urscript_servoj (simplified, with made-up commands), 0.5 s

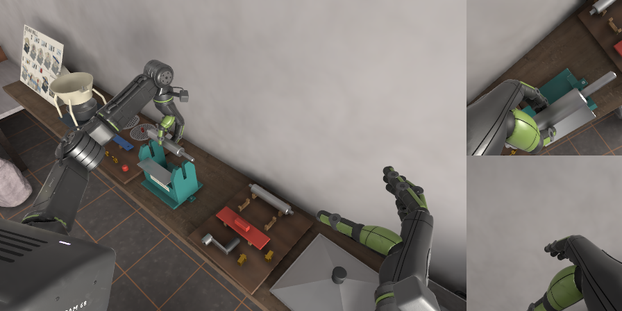R joints 59 45 -4 131 -117 75 -81, 435 -159 487, 38 90 -19, 91 -34 22, 96, tips 15 -12 123, 21 106 124, 4 106 125, -13 107 122, -28 104 102. L joints 87 49 -62 53 72 -112 2, 499 451 201, -63 -2 -77, -77 -2 63, 22, tips 16 -30 123, 23 -67 125, 7 -67 124, -10 -42 56, -22 -42 51. Torso joints 370. Camera 116 -229 837, 52 51 -68, 68 -73 -3
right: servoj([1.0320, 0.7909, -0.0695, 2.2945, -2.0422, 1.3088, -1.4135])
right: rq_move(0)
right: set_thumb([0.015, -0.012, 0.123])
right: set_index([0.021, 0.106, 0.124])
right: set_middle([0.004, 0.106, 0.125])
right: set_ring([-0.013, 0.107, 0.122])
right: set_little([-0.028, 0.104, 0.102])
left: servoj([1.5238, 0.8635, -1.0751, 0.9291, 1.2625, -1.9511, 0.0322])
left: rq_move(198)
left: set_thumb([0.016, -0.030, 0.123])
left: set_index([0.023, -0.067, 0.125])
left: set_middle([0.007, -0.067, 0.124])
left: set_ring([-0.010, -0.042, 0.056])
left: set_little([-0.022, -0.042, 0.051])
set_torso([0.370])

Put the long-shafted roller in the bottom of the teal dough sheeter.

right: servoj([1.0315, 0.7916, -0.0681, 2.2953, -2.0410, 1.3088, -1.4133])
left: servoj([1.4930, 0.8657, -1.0813, 0.8889, 1.2511, -1.9311, -0.0103])
left: rq_move(237)
left: set_thumb([0.018, -0.056, 0.113])
left: set_index([0.022, -0.053, 0.121])
left: set_middle([0.005, -0.054, 0.119])
left: set_ring([-0.011, -0.042, 0.056])
